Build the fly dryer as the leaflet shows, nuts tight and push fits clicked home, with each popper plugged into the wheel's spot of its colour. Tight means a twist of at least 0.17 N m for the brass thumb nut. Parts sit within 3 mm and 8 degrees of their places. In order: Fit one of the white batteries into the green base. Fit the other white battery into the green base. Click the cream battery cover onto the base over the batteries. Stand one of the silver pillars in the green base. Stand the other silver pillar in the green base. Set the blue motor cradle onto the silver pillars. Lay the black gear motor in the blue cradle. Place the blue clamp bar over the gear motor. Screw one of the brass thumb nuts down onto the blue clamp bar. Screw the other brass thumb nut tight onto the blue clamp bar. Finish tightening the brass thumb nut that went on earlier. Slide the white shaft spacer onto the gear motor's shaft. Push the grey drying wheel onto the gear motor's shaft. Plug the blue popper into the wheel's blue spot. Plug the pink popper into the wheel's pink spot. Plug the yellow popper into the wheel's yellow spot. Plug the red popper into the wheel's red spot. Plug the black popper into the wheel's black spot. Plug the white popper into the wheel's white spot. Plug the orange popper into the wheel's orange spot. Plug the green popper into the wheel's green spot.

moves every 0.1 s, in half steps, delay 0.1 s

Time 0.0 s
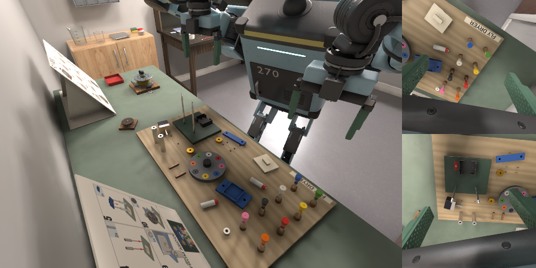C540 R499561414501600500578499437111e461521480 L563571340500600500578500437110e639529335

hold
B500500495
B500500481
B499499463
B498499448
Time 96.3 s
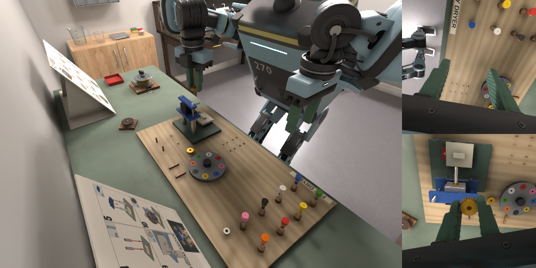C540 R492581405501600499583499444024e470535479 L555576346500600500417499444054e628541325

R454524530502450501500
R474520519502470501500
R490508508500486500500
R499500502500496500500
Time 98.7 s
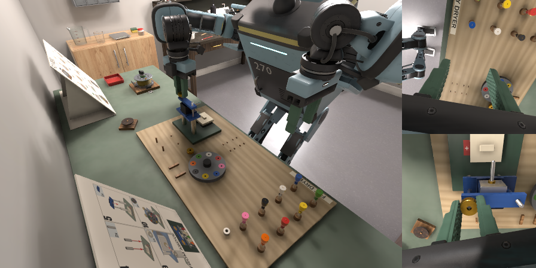C540 R481592414500600499565499424023e465542490 L555576346500600500417499444054e628541325

R500502500498614499500
R499502502499614497500
R499502502499614497500e504482501
R499502502500616500500
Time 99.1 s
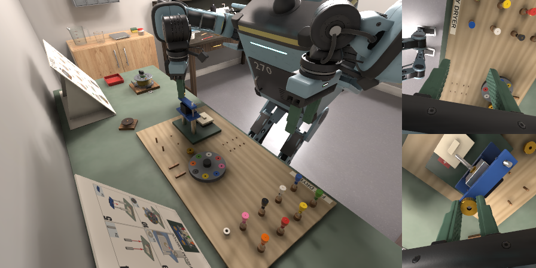C540 R481592414501600499484499401023e465539490 L555576346500600500417500444054e628541325

R499502502500614500500
R501502503501614498500
R501502503501614498500e505482503
R499502504500614500500
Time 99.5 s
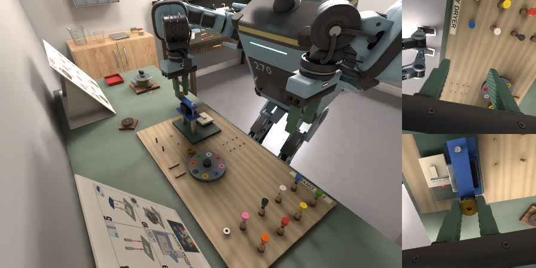C540 R481592413500600499414500449023e466536490 L555576346500600500417500444054e628541325

R499502504501614498500
R502502504499614497500e506482502
R502502504501614498500
R502502504501614498500
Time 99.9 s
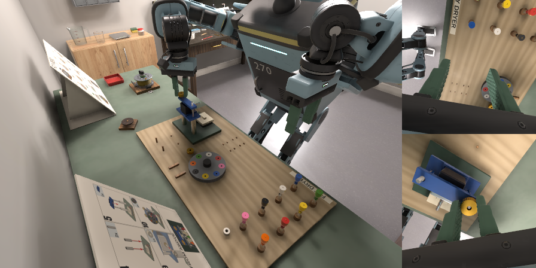C540 R481592413500600498405501532023e468531491 L555576346500600500417500444054e628541325

R502502504499614497500e509476501
R502502504499614497500
R503502502499614497500
R503500502499614497500
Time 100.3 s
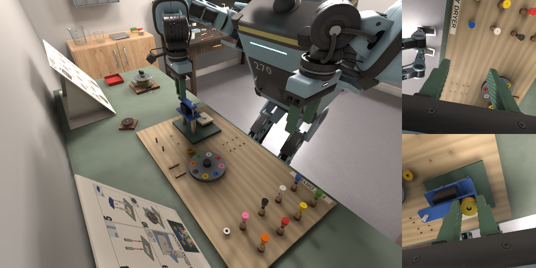C540 R481592414500600499463501593023e470527491 L555576346500600500417500444054e628541325

R503500502499614497500e514472497
R504500501499614497500
R504500501499614497500
R504500501499612497500
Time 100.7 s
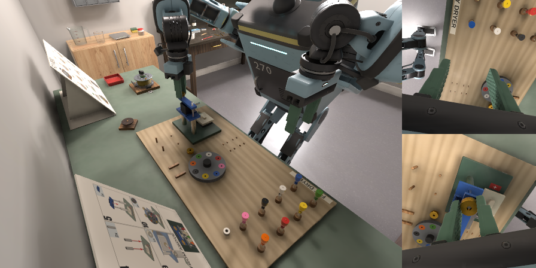C540 R481593414500600499547501588023e472521490 L555576346500600500417500444054e628541325

R504500501499604497500e518472495
R504500501499566497500
hold
hold
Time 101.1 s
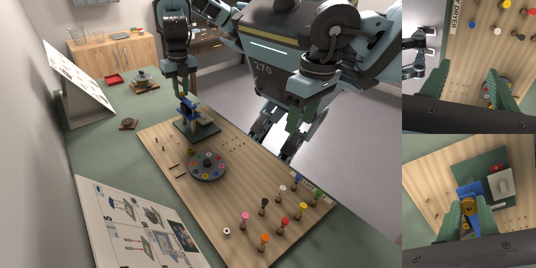C540 R481593414500600499589500545023e475516489 L555576346500600500417500444054e628541325

R503500499500500500500
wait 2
R503500499500476500510
R503500499500448500509
R503500499500422500500
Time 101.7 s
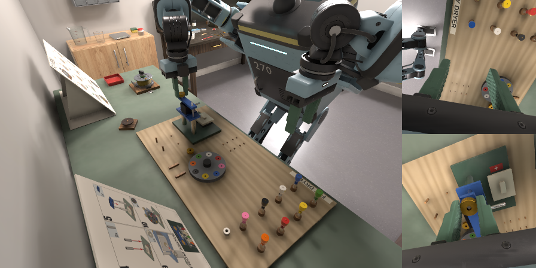C540 R481593414500600499586500551030e475517489 L555576346500600500417500444054e628541325

R500500500500398500500
R497500501502390501500
R498500499501388503500e489522502
R500500500499388502500
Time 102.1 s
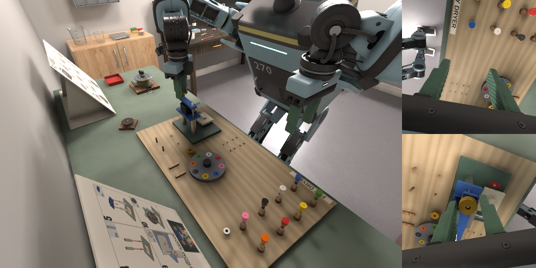C540 R481593414501600499531500595032e472522490 L555576346500600500417500444054e628541325

R502500501500386500500
R500500500500388500500
R500502500502388501500e492518502
R500502500501388503500
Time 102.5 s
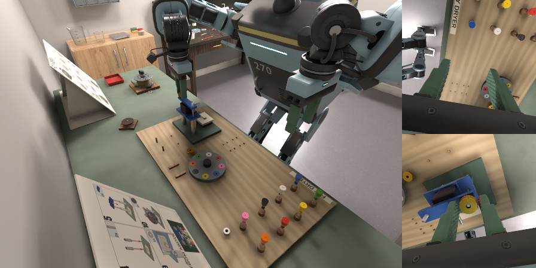C540 R481592414501600499448501586032e469528491 L555576346500600500417499444054e628541325

R500500500499388502500
R500500500500388500500
R498500499502386501500e496514499
R500500500502386501500
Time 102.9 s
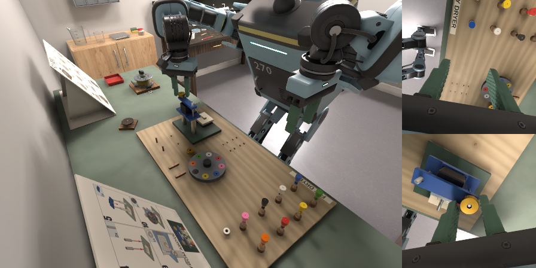C540 R481592414501600499401501517032e467533491 L555576346500600500417500444054e628541325

R500500500500388500500
R500500500500388500500 L500500500
R500500500499388502500e497512498
R500502500501386503500
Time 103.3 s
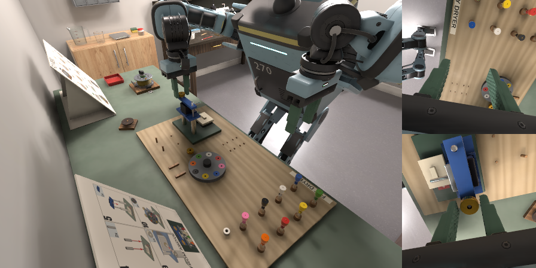C540 R481592414501600499423500436032e466536491 L555576346500600500417499444054e628541325

R500500500502388501500
R500502500502386501500
R500500500500386500500e498508499
R500500500500388500500
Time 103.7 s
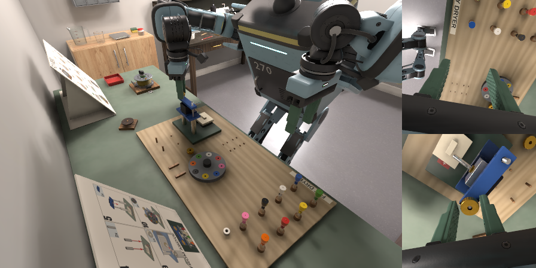C540 R481593414500600499499499400032e465540490 L555576346500600500417500444054e628541325

R500498500500388500500
R500500500502386501500
R500502500501388503500
R500502500499388502500e499506497
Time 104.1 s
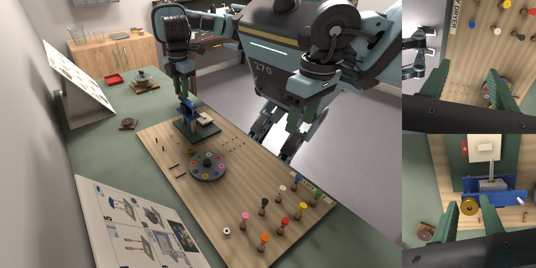C540 R481592414501600499576499435032e465543490 L555576346500600500417500444054e628541325

R500500500500396500500
R500498500502434501500
hold
hold
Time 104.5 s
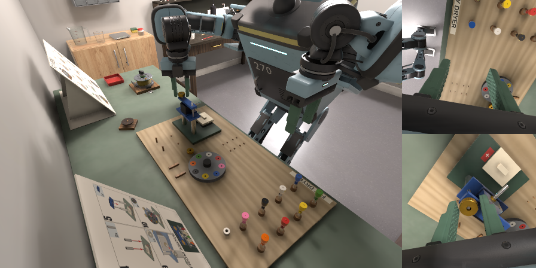C540 R481592414501600499600499500032e464544490 L555576346500600500417499444054e628541325

R500500500500500500500
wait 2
R500502500500524500469
R500502500500552500500
R500500500498578499500
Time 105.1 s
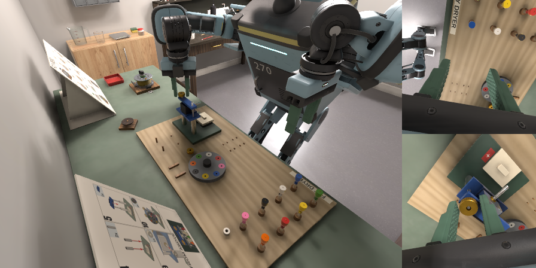C540 R481593414500600499600500494028e464544490 L555576346500600500417500444054e628541325

R500500500498600499500e501488506
R500500500498610499500
R500500500501612498500
R500498500499614497500e503484502 L500500500501500498500
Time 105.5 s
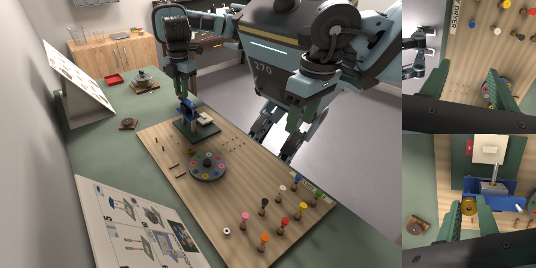C540 R481593414500600499572499430023e465542490 L555576346500600500417499444054e628540325

R500498500498612499500 L500500500
R499498502498614499500
R499498502498614499500
R499498502498612499500e505478503
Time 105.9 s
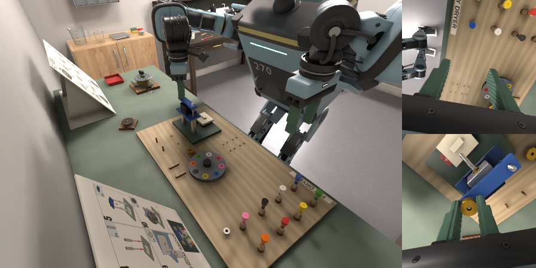C540 R481593414500600499493499400023e465539490 L555576346500600500417500444054e627541325

R499498502498612499500
R501498503500614500500
R501498503500614500500
R501498503499612497500e506480502
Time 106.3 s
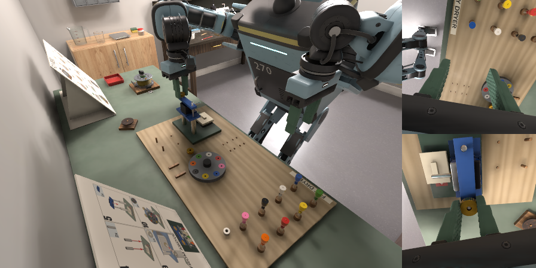C540 R481593414500600499420500441023e466536491 L555576346500600500417500444054e627541325

R501498503499614497500
R501498503501612498500
R502498504501612498500
R502498504501614498500e509476501
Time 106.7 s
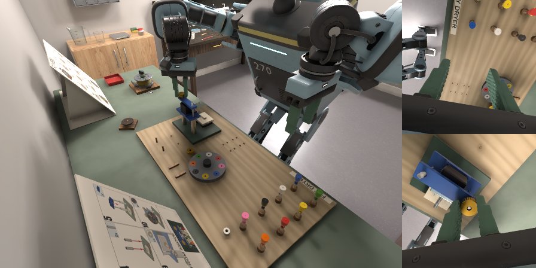C540 R481593414500600499402501522023e468532491 L555576346500600500417500444054e627541325

R502498504499612497500
R503498502499614497500
R503498502499612497500e511476498
R503498502499614497500
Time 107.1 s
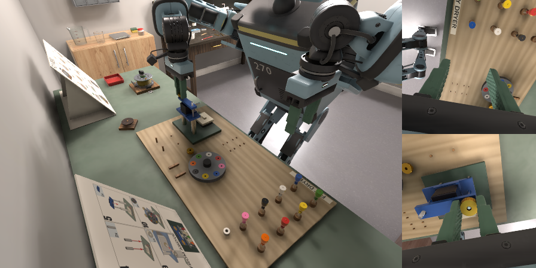C540 R481593414500600499454501589023e469527491 L555576346500600500417500444054e627541325

R503498502499612497500
R503498502499612497500
R504498501499612497500e517470497
R504496501499614497500
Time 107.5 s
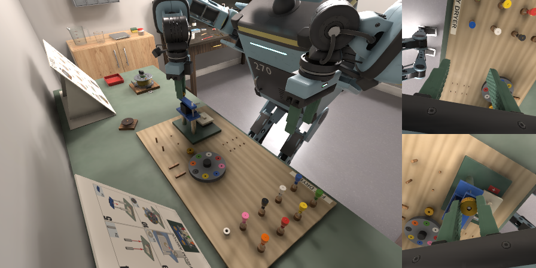C540 R481593414500600499537501593023e472522490 L555576346500600500417500444054e627541325

R504496501499606497500
R503496499501566498500
R503496499500522500500
hold
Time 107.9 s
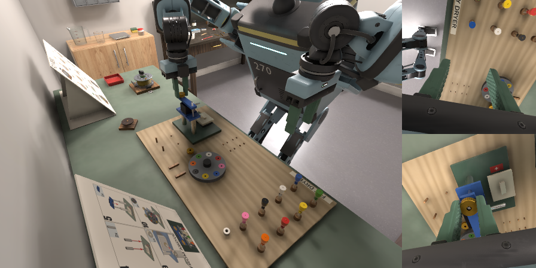C540 R481593414500600499589500546023e475517489 L555576346500600500417500444054e627541325

hold
R503498499500476500510
R503498499500448500509
R503498499500420500500
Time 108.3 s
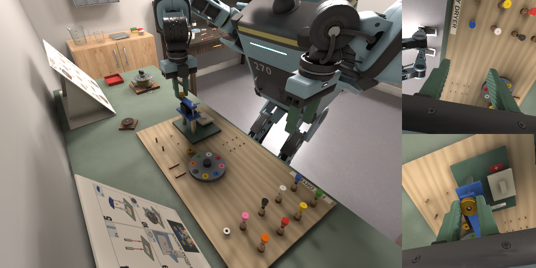C540 R481593414500600499587500550024e475517489 L555576346500600500417500444054e627541325

R500500500500398500500
R499502502500388500500e486522507
R499502502499386502500
R500500500501386503500
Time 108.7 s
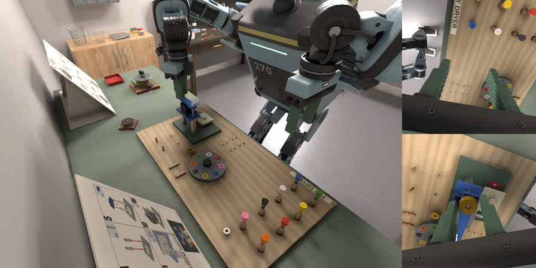C540 R481593414501600499532501595032e472522490 L555576346500600500417500444054e627541325

R500502500502388501500
R498500499500388500500
R500500500499388502500e493518500
R500500500499388502500
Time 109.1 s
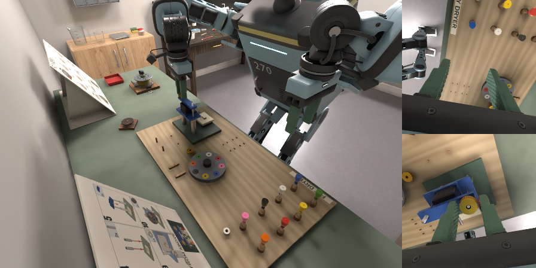C540 R481593414501600499448501585032e469528491 L555576346500600500417500444054e627541325

R500500500501386503500
R500500500502388501500
R500500500500386500500e494518498
R500500500500388500500
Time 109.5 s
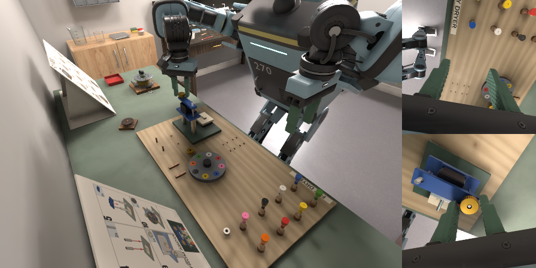C540 R481593414500600499401500516032e467533491 L555576346500600500417500444054e627541325

R500500500502388501500
R500502500501388503500e497512498
R500502500500386500500
R500500500500386500500
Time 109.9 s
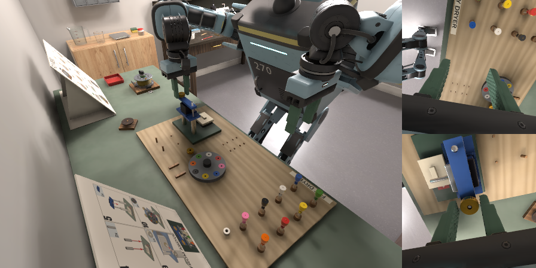C540 R481593414500600499423500436032e466536491 L555576346500600500417500444054e627541325

R500500500500388500500
R500500500501386503500e498508499
R500500500501386503500
R500500500502388501500
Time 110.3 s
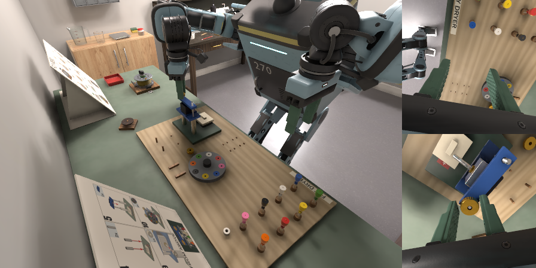C540 R481593414500600499500499400032e465540491 L555576346500600500417500444054e627541325

R500502500502386501500
R500500500500388500500
R500500500500388500500e498510499
R500500500502386501500
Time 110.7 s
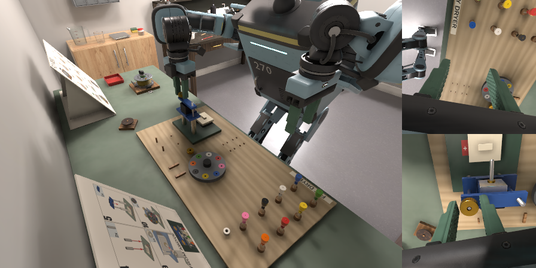C540 R481593414501600499576499435032e464543490 L555576346500600500417500444054e627541325

R500500500502396501500
R500500500500436500500
hold
hold
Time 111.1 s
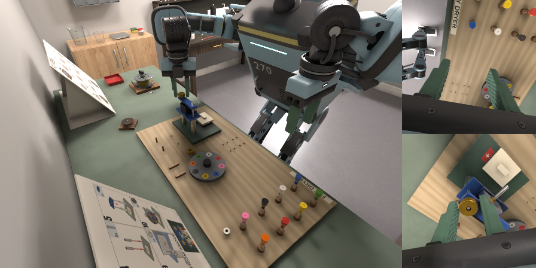C540 R481593414501600499600499501032e464545490 L555576346500600500417500444054e627541325

hold
R500500500500522500469e500492500
R500500500500550500500
R500500500500580500500
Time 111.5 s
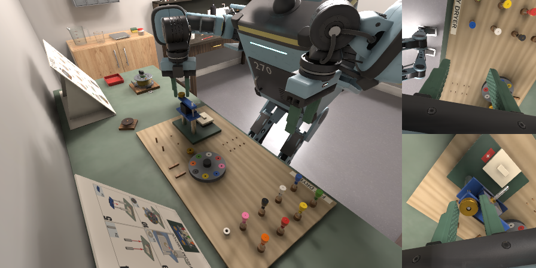C540 R481593414501600499600499495032e464545490 L555576346500600500417500444054e627541325

R500500500500602500500e503488499
R500500500498610499500
R500500500498614499500
R500500500498614499500e503482502
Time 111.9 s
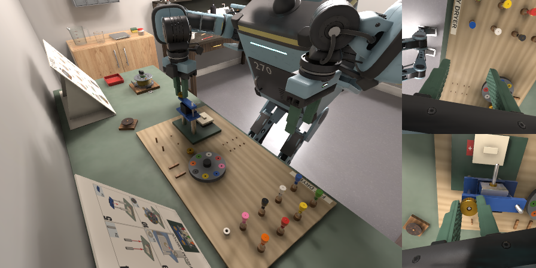C540 R481593414500600499572499431023e465543490 L555576346500600500417500444054e627541325

R500500500499612497500
R499498502499612497500
R499498502498614499500
R499498502500614500500e504482505
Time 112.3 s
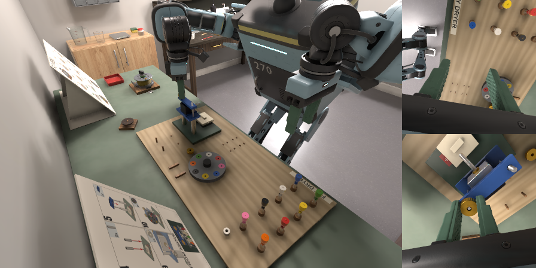C540 R481593414501600499494499400023e465540490 L555576346500600500417500444054e627541325

R499498502500614500500
R499498502498614499500
R499498504498612499500e505480503
R499498504499612497500
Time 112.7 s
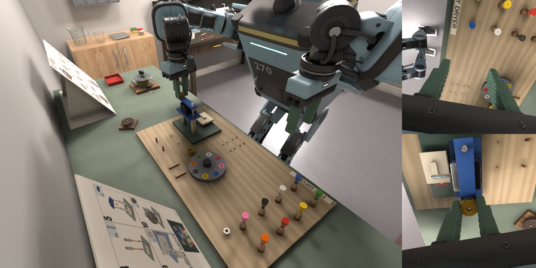C540 R481593413500600499420500440023e466537490 L555576346500600500417500444054e627541325

R499498504501614498500
R502498504501614498500e508476498
R502498504501612498500
R502498504501614498500
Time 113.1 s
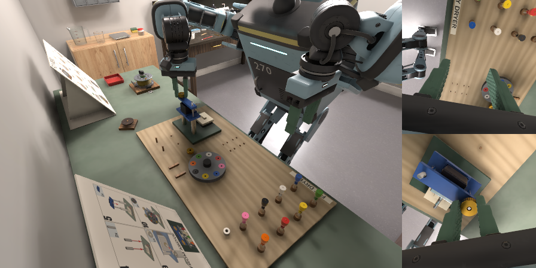C540 R481593413500600498402501522023e467532491 L555576346500600500417500444054e627541325

R502498504499614497500
R502498504499612497500e510476499
R503498502499612497500
R503498502499612497500
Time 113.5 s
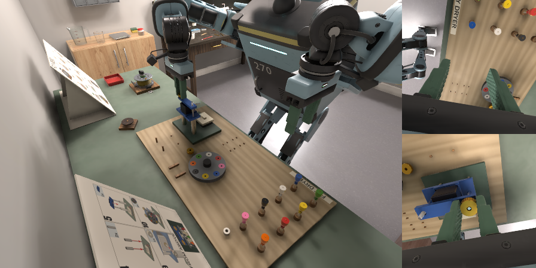C540 R481593414500600499454501589023e469528491 L555576346500600500417500444054e627541325

R503498502499612497500e513474499
R504498501499614497500
R504498501499614497500
R504498501499614497500
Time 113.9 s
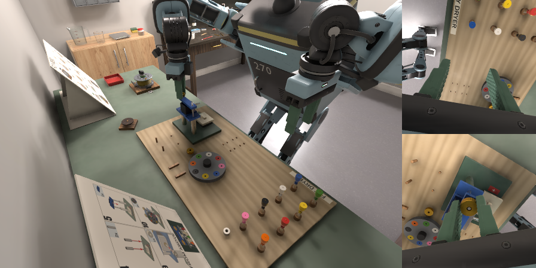C540 R481593414500600499537501593023e472522490 L555576346500600500417500444054e627541325

R504496501498604499500
R503496499498564499500
R503496499498522499500
hold
